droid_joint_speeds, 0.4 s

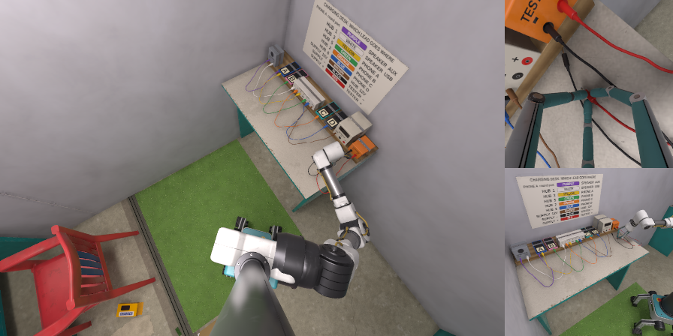R joints 25 33 -38 97 18 -87 -115, 631 -325 23, 37 -21 -90, -78 46 -43, 8, tips 0 -9 198, 10 4 199, -10 4 199. Torso joints 488. Base. Camera 30 -3 1142, 35 10 -93, 24 -97 -1

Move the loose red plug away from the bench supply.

[-0.21, 0.03, -0.13, 0.11, -0.58, 0.21, 0.27, 1.00, 0.000, 0.000, 0.000, 0.000, 0.000, 0.000, 0.000, 0.000, 0.000, 0.000, 0.000, 0.000, 0.000]
